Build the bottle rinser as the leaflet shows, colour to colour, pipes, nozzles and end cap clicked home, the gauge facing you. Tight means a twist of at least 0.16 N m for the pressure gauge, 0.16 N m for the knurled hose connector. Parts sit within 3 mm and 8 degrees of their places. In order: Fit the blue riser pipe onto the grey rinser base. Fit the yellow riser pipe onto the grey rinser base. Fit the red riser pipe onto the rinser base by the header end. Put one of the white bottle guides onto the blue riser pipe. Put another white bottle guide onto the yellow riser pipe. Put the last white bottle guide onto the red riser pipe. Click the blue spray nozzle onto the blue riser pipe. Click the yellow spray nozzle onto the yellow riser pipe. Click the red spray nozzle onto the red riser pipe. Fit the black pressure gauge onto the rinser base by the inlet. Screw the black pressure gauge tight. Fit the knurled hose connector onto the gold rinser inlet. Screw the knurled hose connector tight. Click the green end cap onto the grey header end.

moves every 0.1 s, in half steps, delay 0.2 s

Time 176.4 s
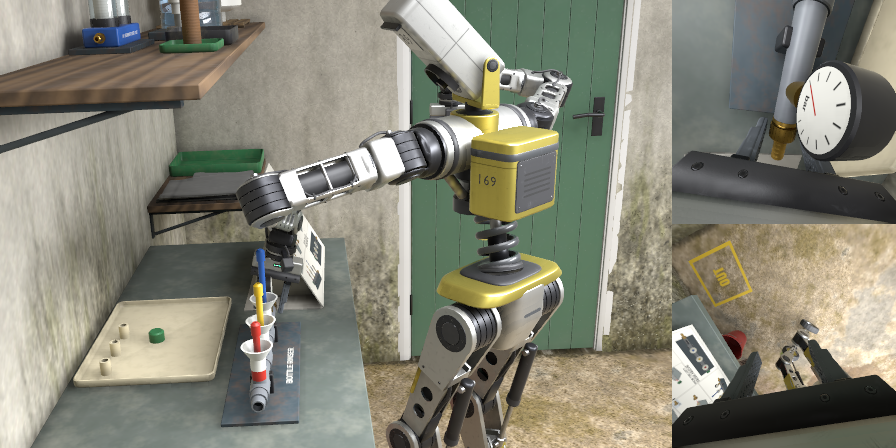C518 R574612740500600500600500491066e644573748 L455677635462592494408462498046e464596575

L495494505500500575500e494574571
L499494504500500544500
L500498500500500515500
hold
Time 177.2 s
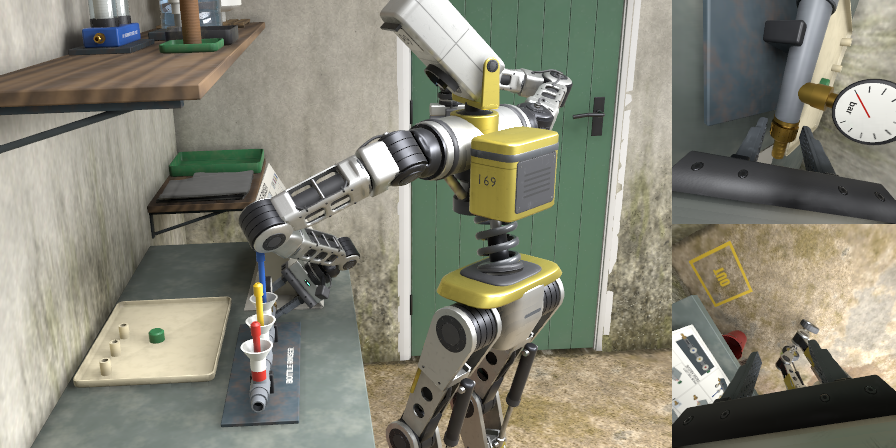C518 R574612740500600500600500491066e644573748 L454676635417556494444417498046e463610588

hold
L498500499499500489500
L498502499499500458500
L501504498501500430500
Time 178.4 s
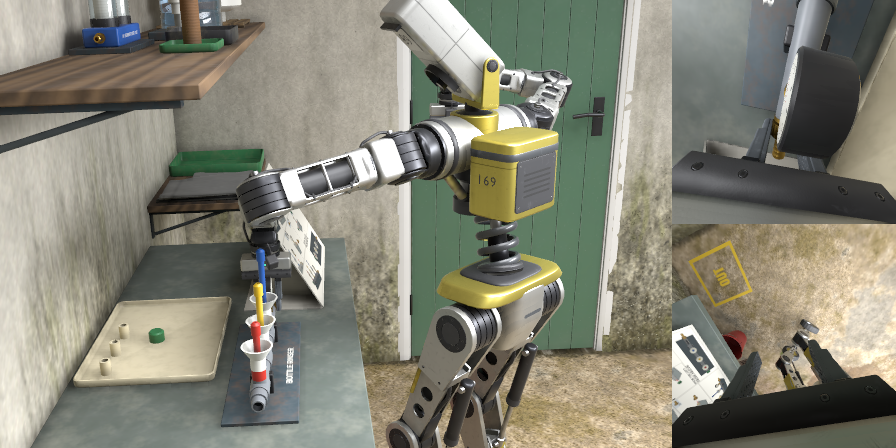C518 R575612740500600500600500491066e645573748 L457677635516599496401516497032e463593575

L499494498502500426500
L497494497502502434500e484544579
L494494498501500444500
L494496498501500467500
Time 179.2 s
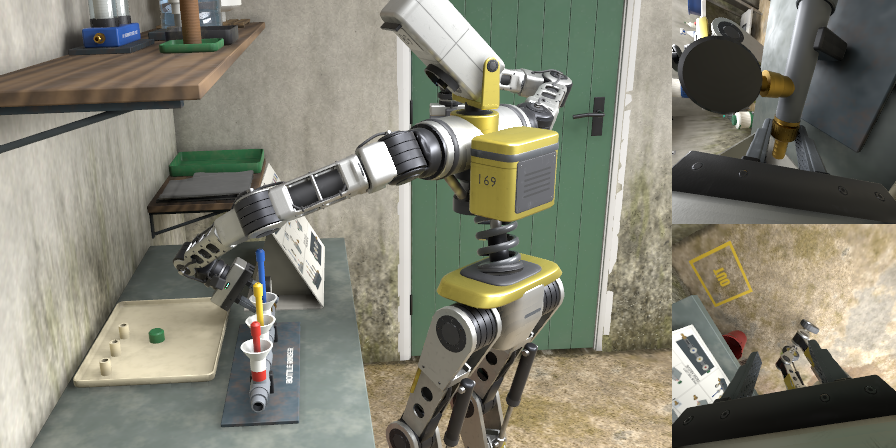C518 R575612740500600500600500491066e644573748 L458676635582558499442582499032e459606596

hold
hold
hold
L502500501499500504500
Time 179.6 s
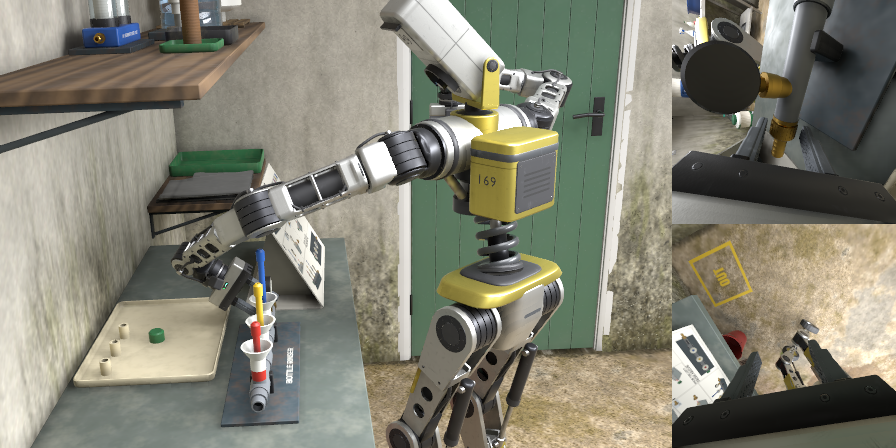C518 R574612740500600500600500491066e644573748 L457676635582558499442582499046e459606596

L500502500497500526500
L496504499496500551500
L496502499498500566500
L496502499498500572500
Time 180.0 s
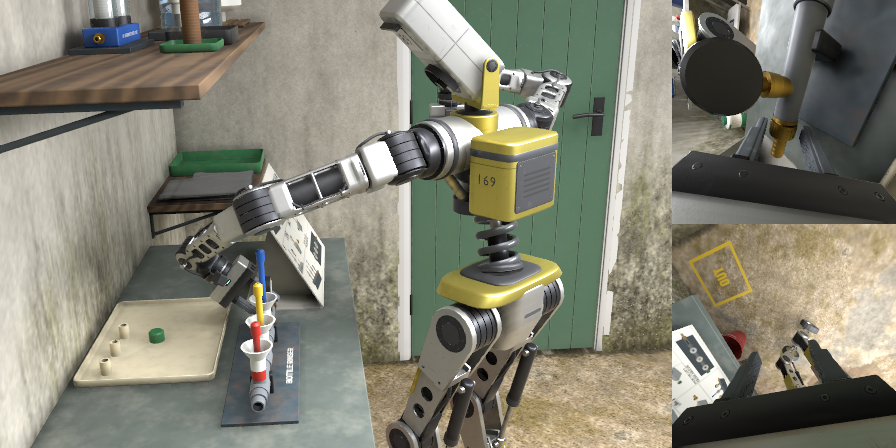C518 R574612740500600500600500491066e644573748 L457676635569572498428569498046e459601588

L496502501497500578500
L496502501498500580500
L496500501498500580500
L496500499499502579500
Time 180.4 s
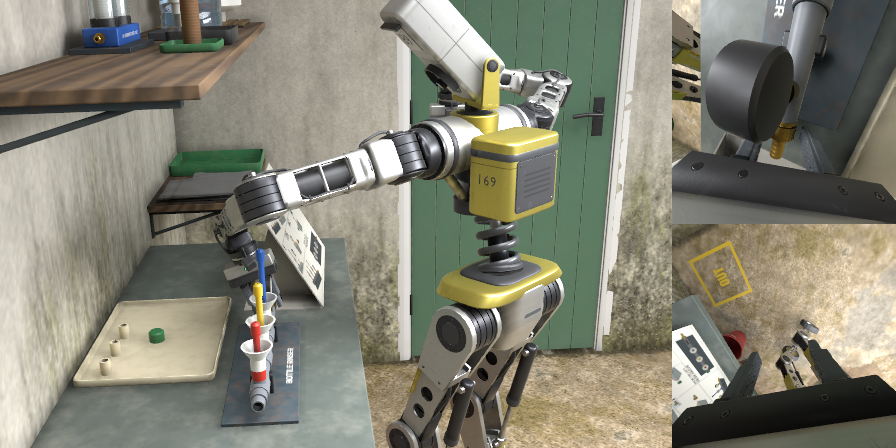C518 R574612740500600500600500491066e644573748 L456677635518598496402518497046e463592574

L494500500499502579500
L491498502499500579500
L491496502498500580500
L491494502497500582500e485564567
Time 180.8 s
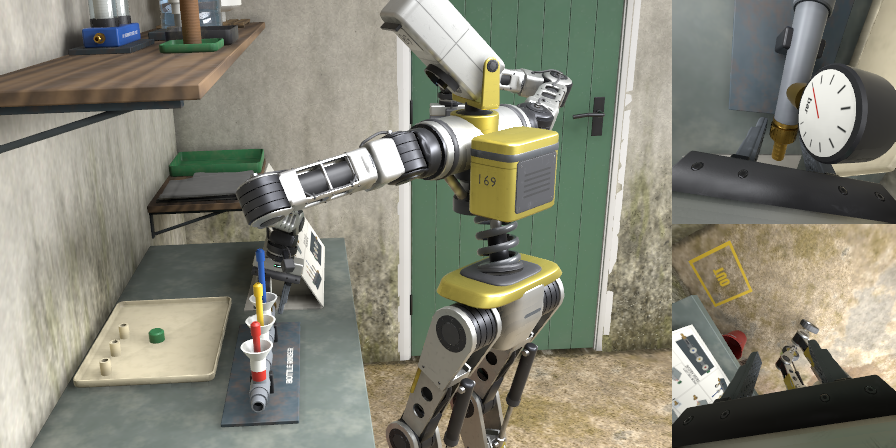C518 R574612740500600500600500491066e644573748 L455677635460592494408460498046e464595574

L493494502499500583500e490576578
L497494503500500558500
L501496502501500525500
hold
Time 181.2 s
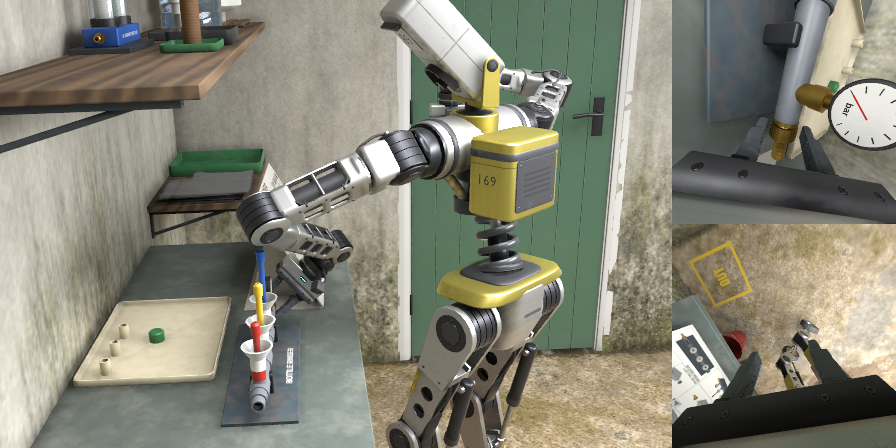C518 R574612740500600500600500491066e644573748 L454676635419558494442419498046e462608588

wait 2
L498500501
L498500499500500500460
L500500500500500500460
L500500500500500500463
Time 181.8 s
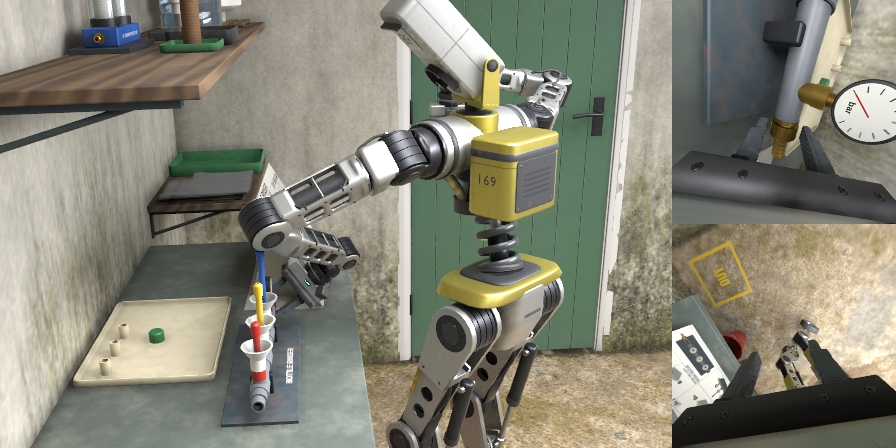C518 R574612740500600500600500491066e645573748 L454675635417556494444417498046e462609588

hold
L498500499499500487500
L499502498499500454500
L501504498500500427500
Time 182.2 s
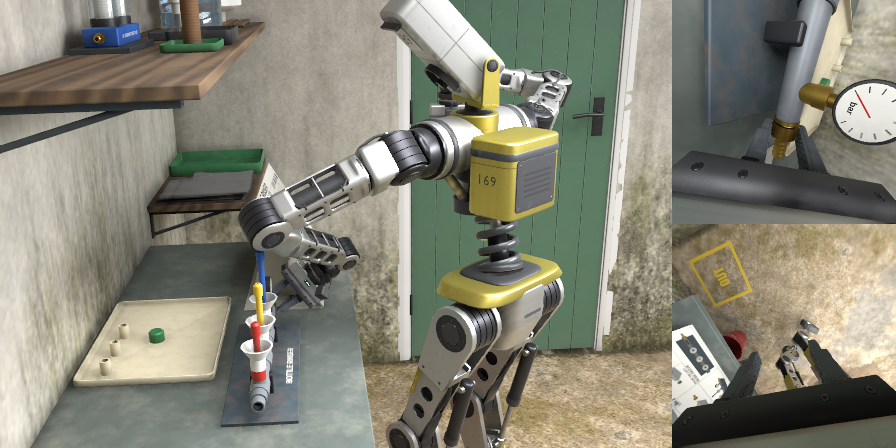C518 R574612740500600500600500491066e645573748 L454676635418557494443418498032e462608587

L501504496502500420500
L503502497502500420500
L503502497501500421500
L503500497503502424500
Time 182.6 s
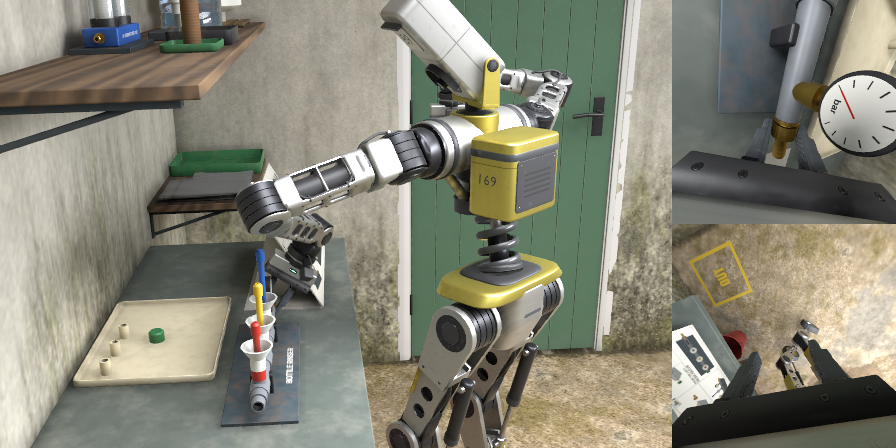C518 R575612740500600500600500491066e645573748 L455677635459591495409459497032e464594574

L501500496503500424500
L501498496501500423500
L501498498501500421500
L501496498503500422500
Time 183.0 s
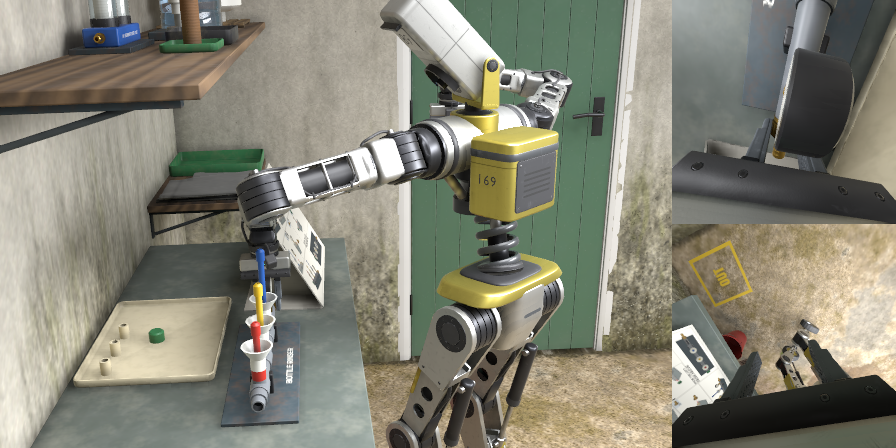C518 R575612740500600500600500491066e645573748 L457677635518598497402517497032e463592575

L499496498504502428500
L499498498504502435500
L499498498503502445500
L496498499502502470500
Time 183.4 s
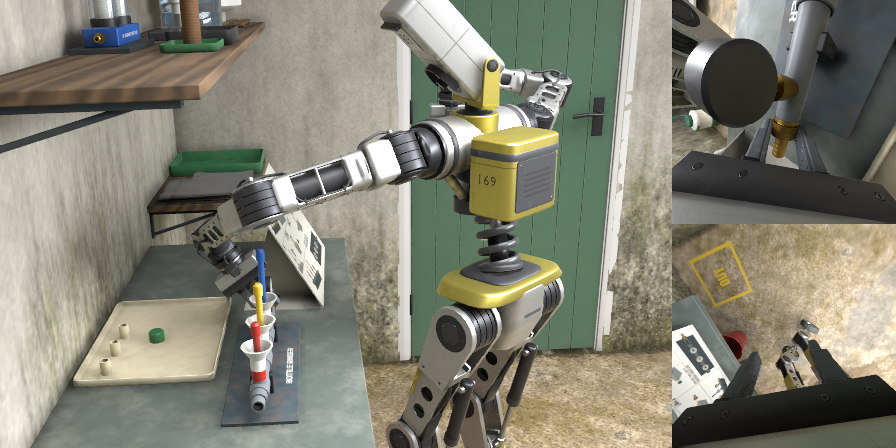C518 R574612740500600500600500491066e645573748 L458676635569573498427569498032e459602590

hold
L496500499
hold
L496500499502500501514
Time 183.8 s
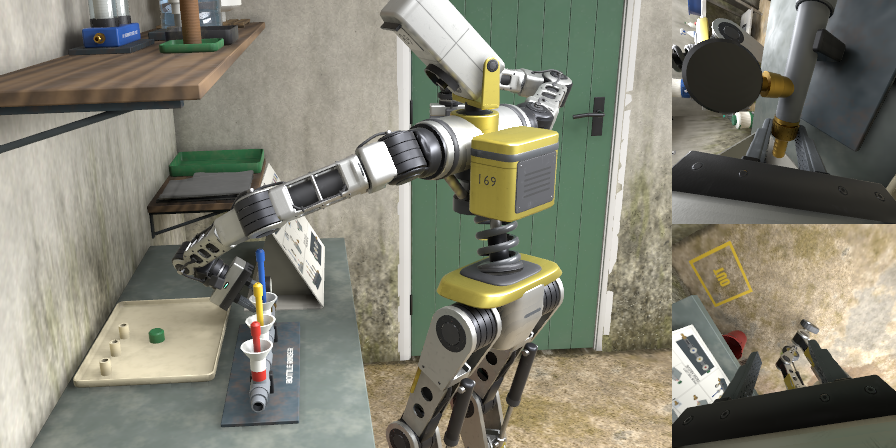C518 R575612740500600500600500491066e645573748 L458676635582558499442582498032e459606596

hold
hold
L500500500500502500500
L500500500498502506500e497488497
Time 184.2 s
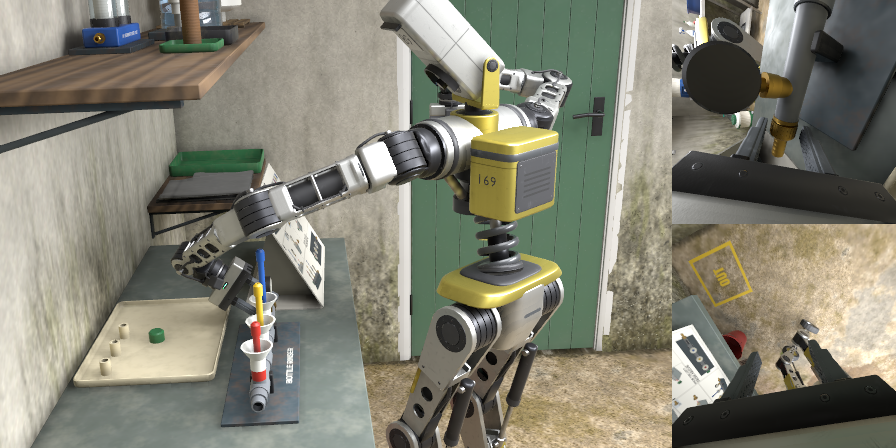C518 R574612740500600500600500491066e644573748 L457676635582558499442582499046e459606595

L498502499498500529500e498464462
L498504499498498551500
L498502499498498566500
L496502499498500574500
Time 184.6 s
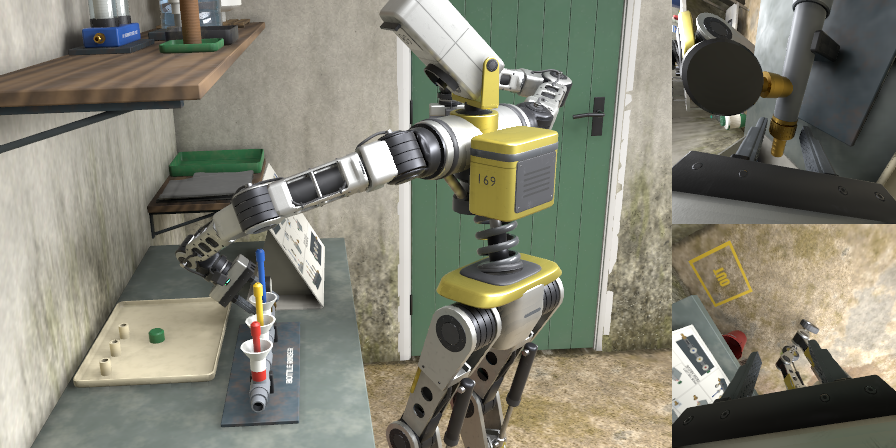C518 R574612740500600500600500491066e644573748 L457676635568573498427568498046e459600588

L494502498497500578500
L496502501498500580500
L496500501498502580500
L496500501499502579500
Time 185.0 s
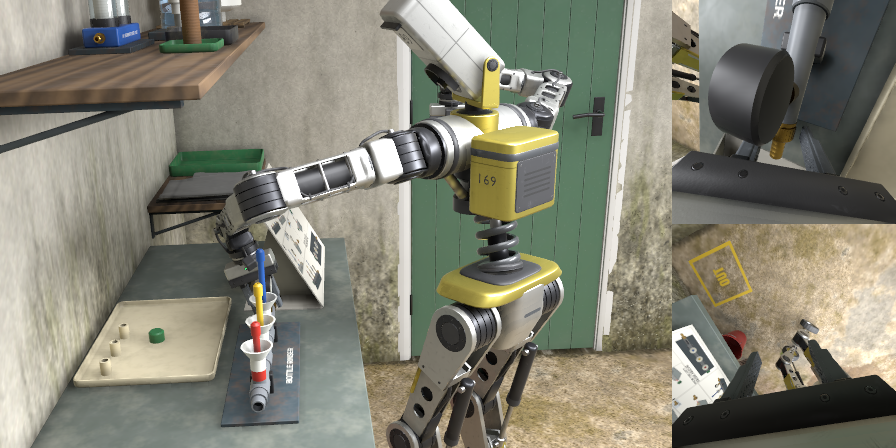C518 R574612740500600500600500491066e645573748 L456677635517599496401516497046e464591574

L494500500499500579500
L491498502499500579500
L491496502498500580500
L491494502497500584500e484568570
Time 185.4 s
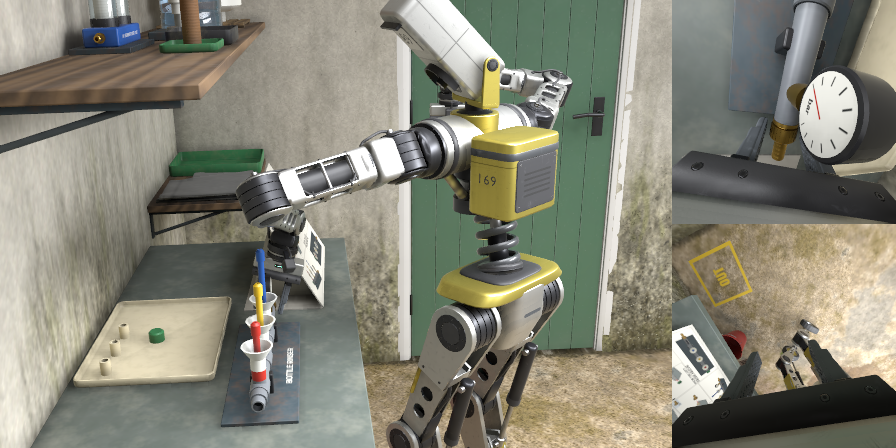C518 R574612740500600500600500491066e645573748 L455677634459591494409459498046e464594575

L493494504499500583500e490578580
L496494505501500554500
L499496502500500521500
L498498499
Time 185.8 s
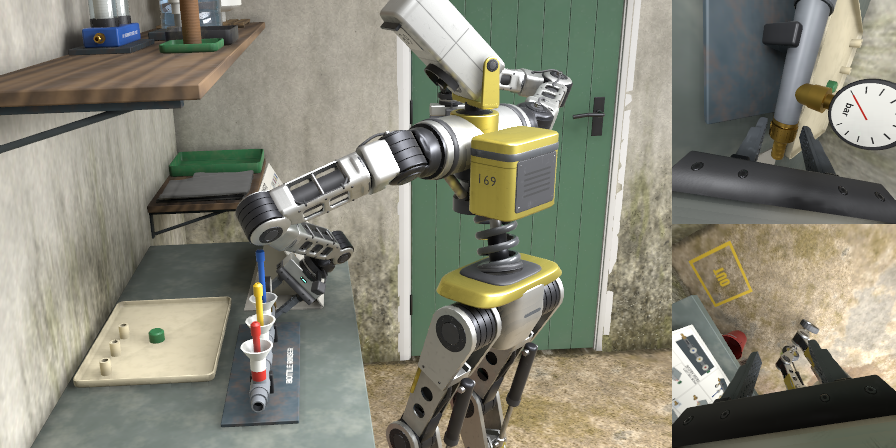C518 R574612740500600500600500491066e645573748 L454676635418558494442418498046e462608588

hold
L500502500500500500460
L500500500500500500460
L498498499500500500468
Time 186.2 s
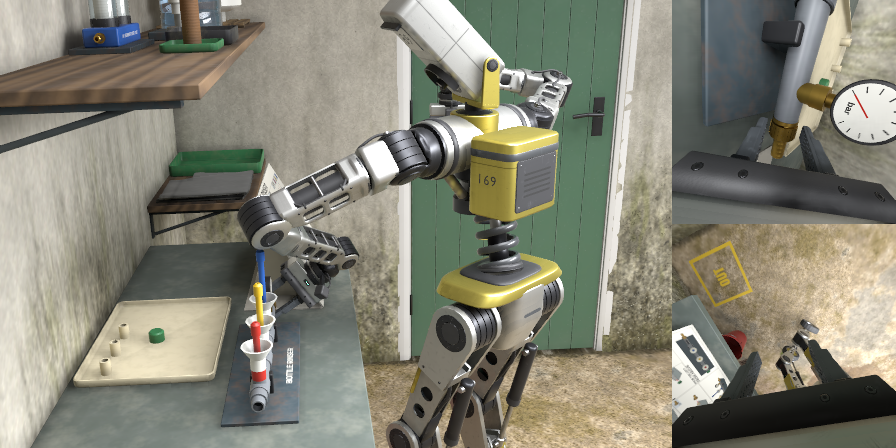C518 R574612740500600500600500491066e645573748 L454676635418556494444417498032e462609589

hold
L498498499499500498500
L498500499500500469500
L499502498500500435500
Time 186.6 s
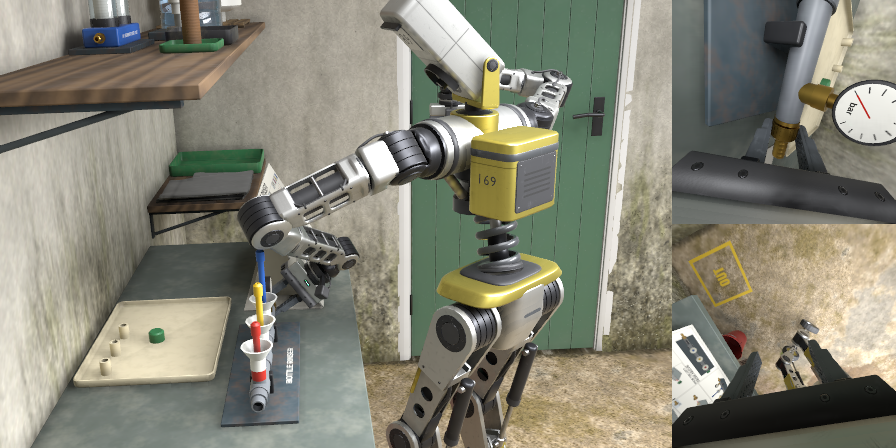C518 R574612740500600500600500491066e645573748 L454676635418557494443418498032e462608588

L501504496500500421500
L501502496501500421500
L501502496501502421500
L501500496503502424500
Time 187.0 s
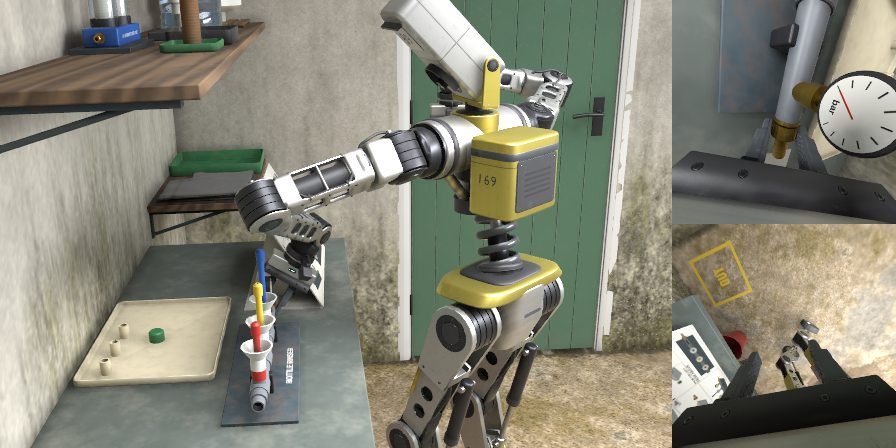C518 R575612740500600500600500491066e645573748 L455677635460592495408460497032e463594575

L501498496502500426500
L501498496501500423500
L501496496501500421500
L501496498501500421500
